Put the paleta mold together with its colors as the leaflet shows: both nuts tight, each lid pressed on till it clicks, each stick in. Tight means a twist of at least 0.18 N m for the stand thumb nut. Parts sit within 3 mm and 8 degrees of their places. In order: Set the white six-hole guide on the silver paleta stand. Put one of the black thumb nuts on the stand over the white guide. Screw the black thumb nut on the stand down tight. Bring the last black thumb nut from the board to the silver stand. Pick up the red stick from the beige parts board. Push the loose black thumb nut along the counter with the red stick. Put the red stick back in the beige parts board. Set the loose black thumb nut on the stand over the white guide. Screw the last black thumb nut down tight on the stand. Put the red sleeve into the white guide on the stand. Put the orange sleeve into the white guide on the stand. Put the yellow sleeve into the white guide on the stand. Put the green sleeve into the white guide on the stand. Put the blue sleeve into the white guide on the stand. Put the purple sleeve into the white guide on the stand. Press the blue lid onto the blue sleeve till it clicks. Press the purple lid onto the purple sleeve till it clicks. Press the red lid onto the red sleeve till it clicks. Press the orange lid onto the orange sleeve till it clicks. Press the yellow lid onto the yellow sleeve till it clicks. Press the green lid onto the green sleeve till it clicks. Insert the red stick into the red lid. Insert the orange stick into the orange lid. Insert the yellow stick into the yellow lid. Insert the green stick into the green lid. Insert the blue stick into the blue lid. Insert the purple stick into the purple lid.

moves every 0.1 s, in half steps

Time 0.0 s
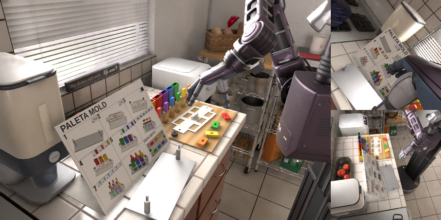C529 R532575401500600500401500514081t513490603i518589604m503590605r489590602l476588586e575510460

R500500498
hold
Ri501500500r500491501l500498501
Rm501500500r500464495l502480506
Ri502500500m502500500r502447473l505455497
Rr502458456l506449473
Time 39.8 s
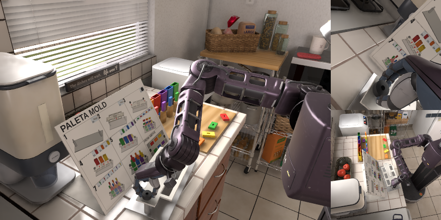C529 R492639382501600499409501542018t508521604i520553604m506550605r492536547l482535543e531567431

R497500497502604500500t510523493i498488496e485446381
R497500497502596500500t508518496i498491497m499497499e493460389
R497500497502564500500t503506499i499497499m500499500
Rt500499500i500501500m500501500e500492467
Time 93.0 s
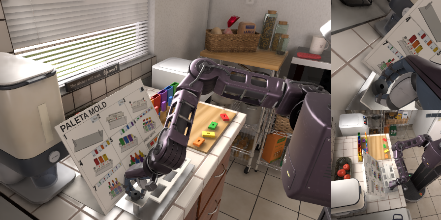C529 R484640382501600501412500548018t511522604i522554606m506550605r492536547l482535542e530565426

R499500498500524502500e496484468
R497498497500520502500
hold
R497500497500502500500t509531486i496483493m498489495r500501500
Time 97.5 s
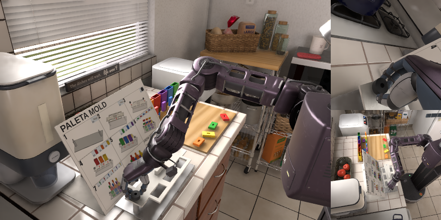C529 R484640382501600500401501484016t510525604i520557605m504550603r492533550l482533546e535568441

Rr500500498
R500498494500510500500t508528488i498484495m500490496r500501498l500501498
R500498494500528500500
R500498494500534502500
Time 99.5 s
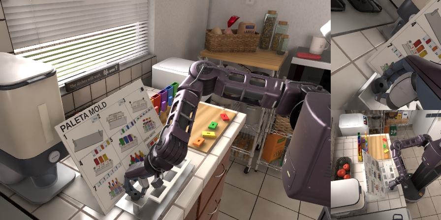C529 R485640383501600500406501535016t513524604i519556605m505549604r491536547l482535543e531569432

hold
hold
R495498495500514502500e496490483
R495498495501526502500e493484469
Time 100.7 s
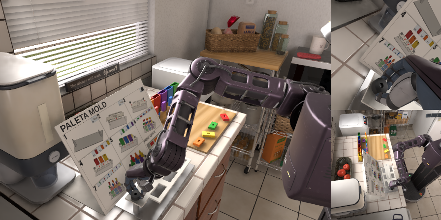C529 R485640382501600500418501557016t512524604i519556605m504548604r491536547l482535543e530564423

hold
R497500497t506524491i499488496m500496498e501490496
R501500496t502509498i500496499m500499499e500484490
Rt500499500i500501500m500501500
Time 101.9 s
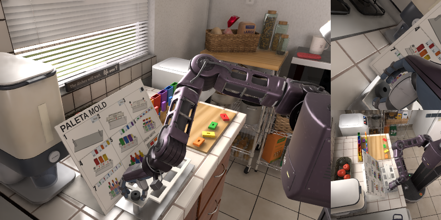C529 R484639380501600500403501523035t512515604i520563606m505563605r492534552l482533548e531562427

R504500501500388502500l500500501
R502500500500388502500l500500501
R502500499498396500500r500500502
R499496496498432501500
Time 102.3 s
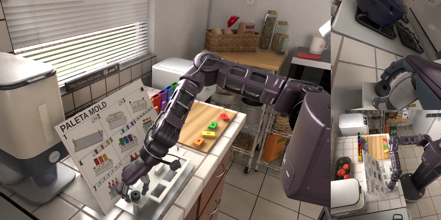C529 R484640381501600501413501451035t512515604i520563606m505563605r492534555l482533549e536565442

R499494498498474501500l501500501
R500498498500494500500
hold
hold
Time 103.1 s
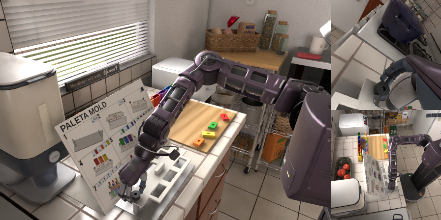C529 R484639380501600501436501423029t513519604i520559605m505560605r492534555l482533550e537564443

R500500498498442500500t499498500r500500501
R502500500498466501500m500501500
hold
R503498497502498500500
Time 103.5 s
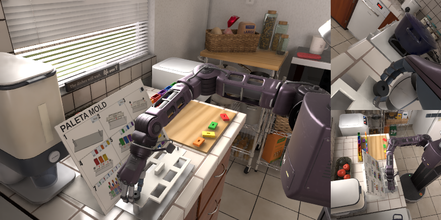C529 R484639381500600500454500411032t512517604i520561605m505561605r492534556l482532550e538575447

hold
hold
hold
hold
R503500497
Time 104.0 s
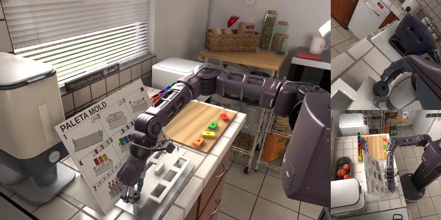C529 R484639381500600500454501411032t512517604i520561605m505561605r492534556l482532550e538575446

R501500494
hold
hold
hold
R502498499t500505500i500495500m500496500
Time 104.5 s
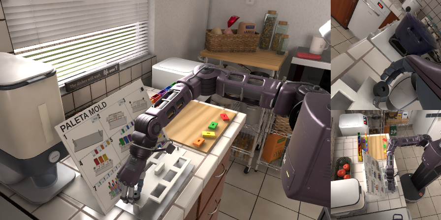C529 R484639380500600500454501411032t512517604i520561605m505561605r492534556l482532550e537575446

R504498499498498500500
Rt500502500i500495500m500496500
Rt500499500i500495500m500496500
Ri500495500m500496500
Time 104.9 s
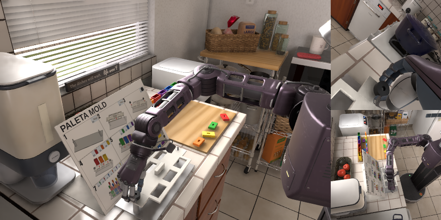C529 R484639381501600499455500411025t512518605i520555606m505556605r492534556l482532550e538576447

Ri500499500m500495500
Rt501507499i499497499m500498499
R502500499502502500500t502520495i499492497m500493497r500500498l500501498
R502500499502524500500t503529490i498486495m500488494l501500498
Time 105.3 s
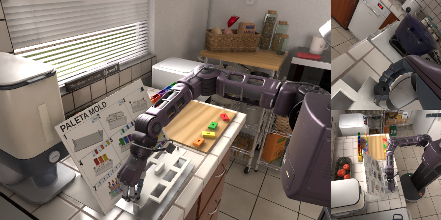C529 R484639381501600500453500412021t512521604i520554605m505555605r492534554l482533549e538576447

R500500498500548500500r500500497l501500498
R500500498500562500500t502521493i498489496m499490496l501500498e501454494
R500498498500560500500t503521493r500500498
R500498498500540500500t504524492i498487496m499488495r500500498l500500498
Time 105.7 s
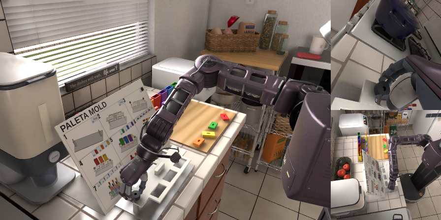C529 R484639381500600500422500437020t511521604i520553605m505555605r492534552l483533547e537568445

R500498498500516500500t505527490i497486495m500487494r500500498l500500498
Rr500500498
Rt505524492i497488496m500489495r500500498l500500498
Rt504523493i498488496r500500498l500501498
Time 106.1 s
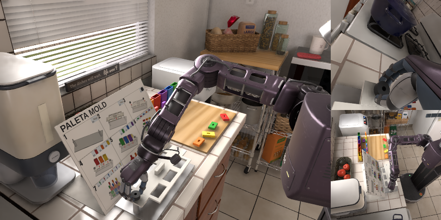C529 R484639381501600500420500440020t512521604i520553605m506554605r492533549l482533544e537567445

R500500498500512500500t504523492r500501498
R502500499500532500500
R502500499500534500500
R500500498500520500500t504524491i498487495r499501499l500501499
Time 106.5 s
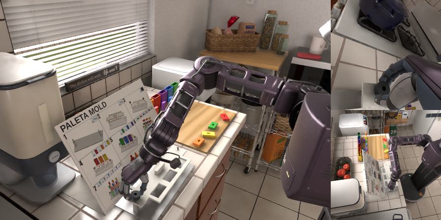C529 R484639381501600499411500454020t511521604i520553605m506555605r492534548l482534543e537569445

Rt505526491m499488495
hold
Rr500501499
R500498498502504500500t504522492i498489496m499490496
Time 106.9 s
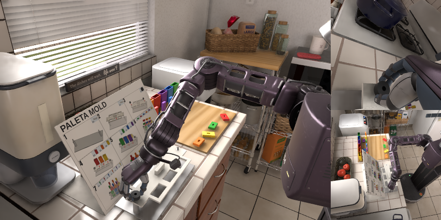C529 R484639381501600499410500456020t512521604i520553605m505554605r491535547l482535542e537569445

R500498498500520500500t504520494i498490497m500491497
R500498498500534500500r500501500
R500498498500528502500
hold
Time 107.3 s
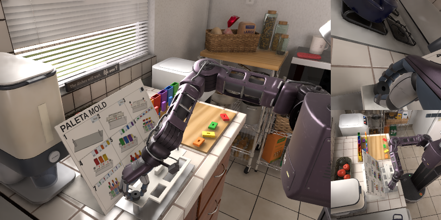C529 R484639381500600499404500472020t512521604i520553605m505554605r492536547l482535542e536571444

hold
hold
R502500499500518498500
R502500499500536498500
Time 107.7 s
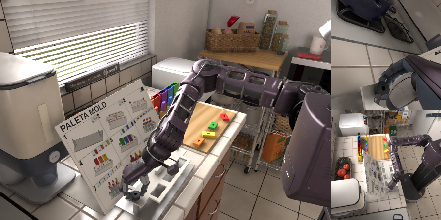C529 R484639381500600499402500480020t513521604i520554605m505554605r492536547l482535542e536571443

R502500499502530500500
Rt503521493i498488496m499490496
Rt503523492m499490495
hold
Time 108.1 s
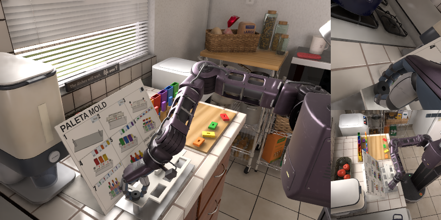C529 R484639381500600500401500489020t513521604i520554605m505554605r492536547l482535542e535572441

Rt502520494i498489496m500491496
R500498498500510500500
R500498498500530500500
R502500499500534500500e489500477
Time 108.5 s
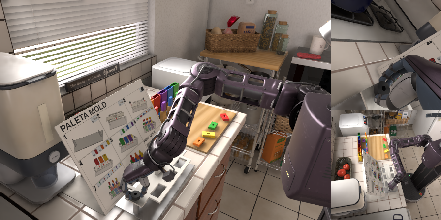C529 R484639381500600500400500501020t512521604i520553605m505554605r492536547l482535542e534572440

hold
R502498499
hold
hold
R502498499500520500500t504520494
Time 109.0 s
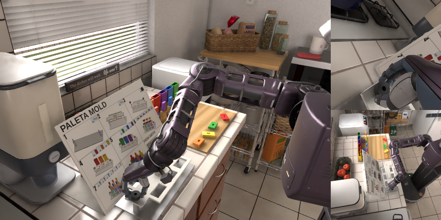C529 R484639381500600500400500507020t512521604i520553605m505554605r492536547l482535542e534572438

R502498499500536500500
R502500499500530500500
Rm500492497
hold
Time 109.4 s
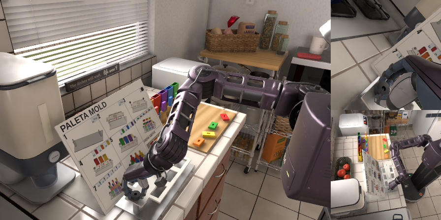C529 R484639381500600499403500524020t512521604i520553605m505554605r492536547l482535542e532573435

hold
R502498499500520500500e493482478
R502498499500536498500e489466460
R503498497502528500500
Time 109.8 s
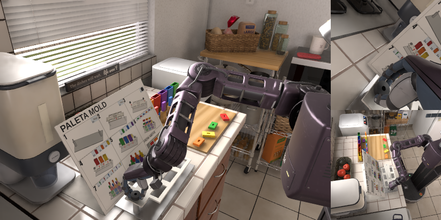C529 R484639381501600499407501538020t512521604i520554605m505555605r492536547l482535542e531570431

R503498497502512500500
Rt503521493i498488496m499490496
Rt504524491i498487495m499489495
Rt503520493i498489496m500491496
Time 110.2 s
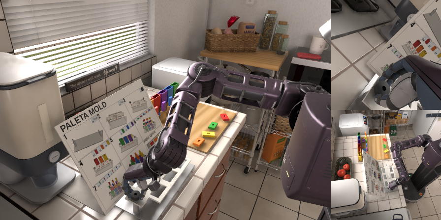C529 R484639381500600500408500540020t512522604i520554605m504555605r492536547l482535542e531569429

R502500499500510500500t503519494e499488489
R502500499500528500500e494476466
R502498499500532500500e494474459
R502498499500520500500
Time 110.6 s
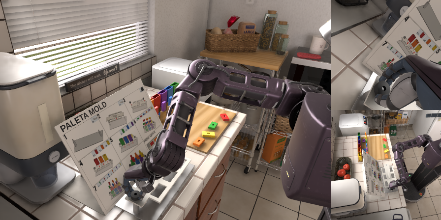C529 R484639381500600500416500554020t512522604i520554605m505555605r492536547l482535542e530565424

R502498499500506500500t504522493i498487496m499489496
hold
Rt504519494i498489496m500491497
R502498499500502500500
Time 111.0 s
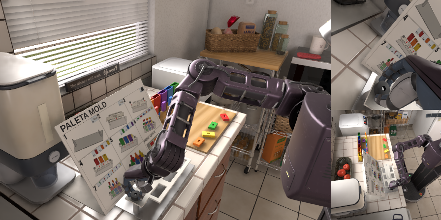C529 R484639381500600500417500555020t512522604i520554605m505555605r492536547l482535542e530565423

R502498499500520500500
R502498499500534500500e495500472
R503500497500528500500
hold
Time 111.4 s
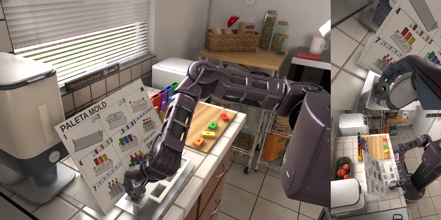C529 R484639381500600499427500569020t512522604i520554605m505555605r492536547l482535542e529565420

Rt503521493i498488496m500490496
Rt503524491i498487495m500489495
hold
R502498499500510500500e500490485
R502498499500530500500t503523492e499480463
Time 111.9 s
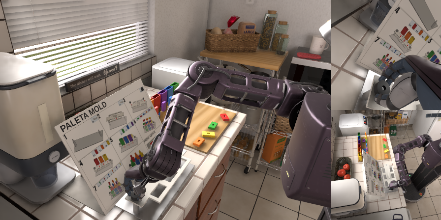C529 R484639381500600499429501571020t512522604i521554605m506555605r492536547l482535542e529565418

R503498497502534500500
Re500490475
Rt505525491i497486495m499487495
R502498499500500500500t506528489i497485495m499486494
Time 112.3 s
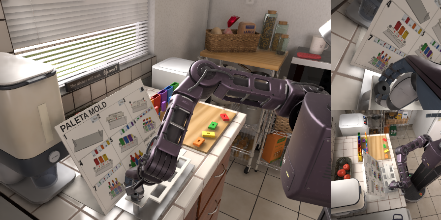C529 R484639381500600500441500580020t511522604i521553605m506555605r492536547l482535542e529562413

hold
R502498499500504500500
R502498499500520500500i496485494e501492480
R502498499500534500500e501488461
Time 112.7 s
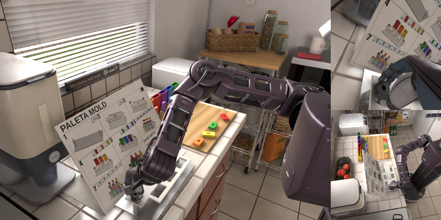C529 R484639381500600500445500584020t512522604i521553605m506555605r492536547l482535542e529562411

R503498497500526500500t505524491i497486495m499488495
Rt504521493i498488496m499490496
R505498497500502500500t504522493i498487496m499489496
Rt504525491i497485495m499488495
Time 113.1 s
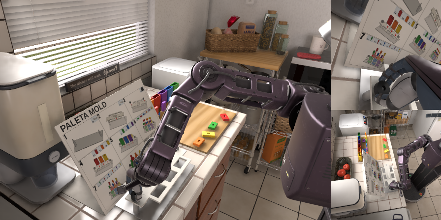C529 R484639381500600500455500589020t513522604i521554605m505555605r492536547l482535542e529561408

Rt504528489i497484494m500487494
R502498499500510500500t504527489i497483493e501494486
R502500499500528500500e503492464
R503498497500532500500e503494464
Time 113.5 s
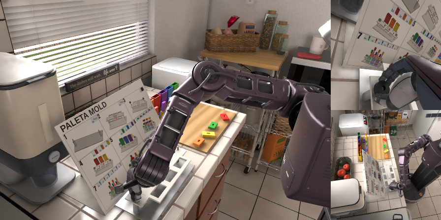C529 R484639381500600500464500593020t513522604i521554605m506555605r492536547l482535542e529560404

R503498497500520500500t503520493i497488495m499490496
Ri497487496
Rt503523492i497486495m499488495
Rt504526490i498484494m499487495
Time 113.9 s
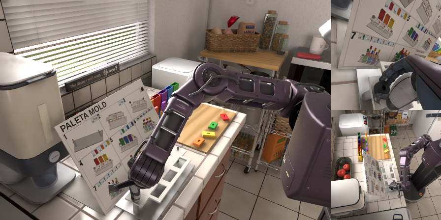C529 R484639381500600500472500596020t513522604i520555605m505555605r492536547l482535542e529560402

R502498499500502500500t503527489i497483493m500486494e501498496
R502500499500518500500e504496476
R502498499500534500500i497483494m500487494e506496458
R503498497500528500500t503524491i498485495m499488495
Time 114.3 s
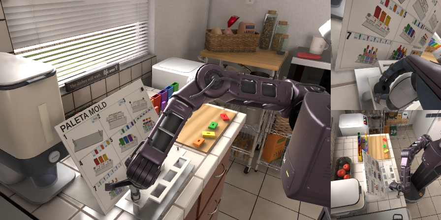C529 R484639381500600500484500599020t513522604i520554605m505555605r492536547l482535542e530560397

Rt502522493i498486496m499490496
Rt503524491i497485494m500488495
Rt504527489i497483493m500487494
hold
Rt502514496i499491498m500493498
Rt499500500i500500501m499500500
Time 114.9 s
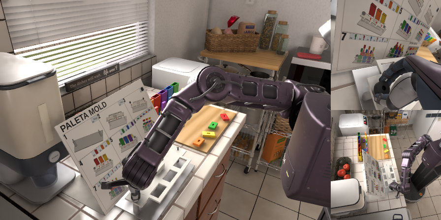C529 R484639381500600500489500599020t513522604i520555605m505555605r492536547l482535542e530560396

Rt500498500i500502500m500502500
Rt500496500i500504500m500504500
R502500499500502500500t500495500i499506499m500505500r500500501l500500501
Rt500497500m500505500r500497503l500499502
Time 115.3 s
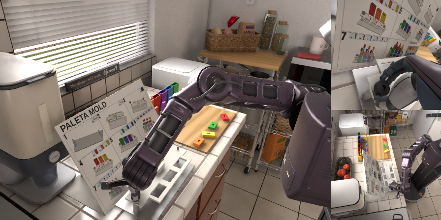C529 R484639381500600500490500599030t512517604i520560605m505560605r492536547l482535543e530560396

R502500500500478500500m500502500r500499504l500498505
R502500500500432498500i500501500m501500500r500498504l500499503e498484557
R502498500500400500500i500499500r500499505e496492600
R502498500498388501500l500500501e498512625
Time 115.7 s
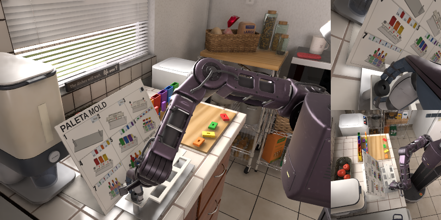C529 R484639381501600500443500582032t512517604i520562605m505561605r492533553l482533546e529558406

R500498500498386501500r500501503e505518621
R500498498498386501500r500500501l500500501e514514611
R502498499500408502500t500504500i500496500m500495500r500500501l501500503e516520593
R502500499500452502500
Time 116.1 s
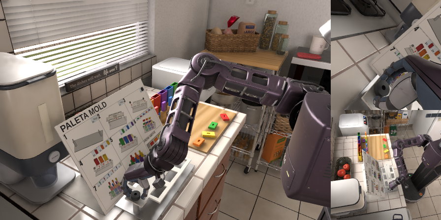C529 R484639381500600500404500526028t512519604i520559605m506559605r492534555l482533549e531562428

Rt500504500i500496500m500495500e504520526
Rt500503500i500496500m500495500
R502500499500500500500t500499500i500496500m499500500e500514508
R502500499t501505499i500498499m500497498e500510506
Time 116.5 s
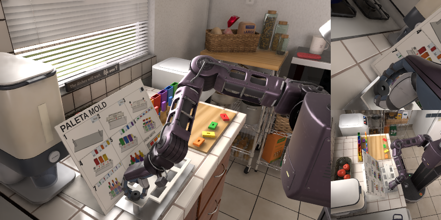C529 R484639381500600500403500524024t512520604i520556606m505557606r492534555l482533550e532565431

Rt502517495i499493498m500491496r500500498l500500498
Rt503526491i498488496m500487495
R501498496500508500500r500500497
R501498496500522500500t503525491i499487496m499487495l501500498e494492476
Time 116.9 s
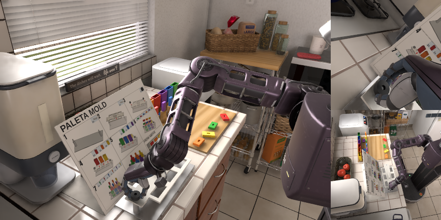C529 R484639381500600499404500527021t512522604i519556605m506555605r492534553l482533548e532565431

R499498496500526500500m499487495r500500498
Rt504528489i498486495m499485494r500500498l500500498
R501498496500506500500t505529489r500500498l500500498
Rr500500498
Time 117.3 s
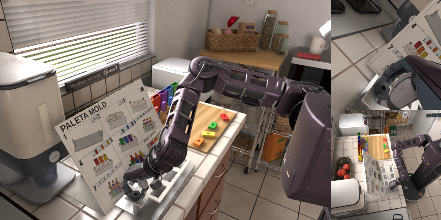C529 R484639381500600499407500537020t510522604i519555605m506555605r492533551l482533545e531565428

Rt506529488r500500498l500500498
R501498496500502500500
R501500496500518500500
R501500496500534500500t507529488r500501499l500501499e492494465
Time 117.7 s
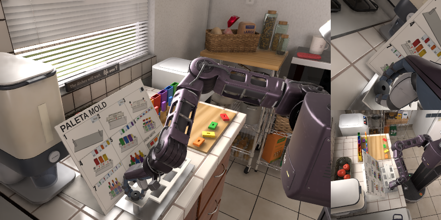C529 R484639381500600499410501544020t511522604i519555605m506555605r492533549l482533544e531565427

R501498496502528500500
R501498496502512500500
hold
Rr499501499l500501499
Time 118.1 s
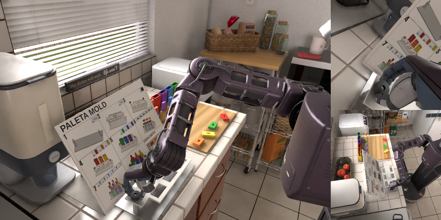C529 R484639381500600500415500552020t512522604i519555605m506555605r492534548l482534543e530564423

hold
R501500496500510500500e498496485
R501500496500530500500e495510480
R501498496500534500500r500501499
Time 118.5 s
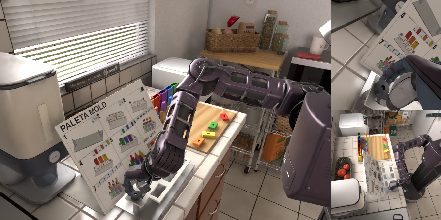C529 R484639381500600500422500562020t512522604i519555605m506555605r491535547l482535543e529564421

hold
hold
hold
R501500496500520500500e498492477
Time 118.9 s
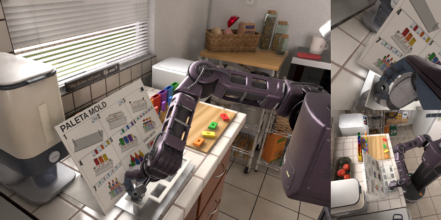C529 R484639381500600499426501567020t513522604i519555605m506555605r491536547l482535542e529565420

R501500496500536500500e497484456
R501498496502530500500
hold
R500498498500502500500
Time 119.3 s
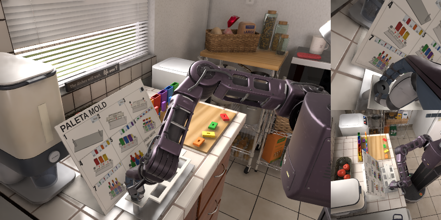C529 R484639381500600500438500578020t513523604i519556605m506555605r491536547l482535542e529563415

hold
hold
R501500496500520500500e500488473
R501500496500536500500e501484455
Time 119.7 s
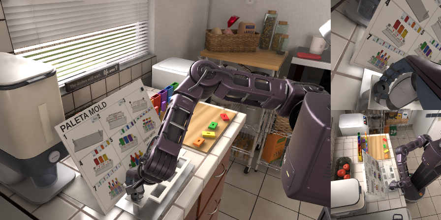C529 R484639381500600500445500583020t513523604i519556605m506555605r491536547l482535542e529563413

R501498496500528500500
hold
R500498498500502500500
hold
hold
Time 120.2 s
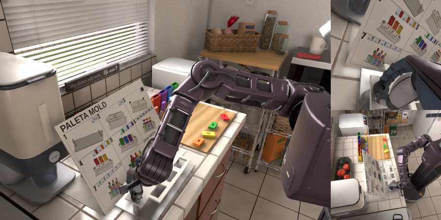C529 R484639381500600500452500588020t513523604i519556605m506555605r491536547l482535542e529561409

R501500496500520500500e502492474
R501500496500536500500t503528488e503488453
R501498496500528500500
R501498496500512500500
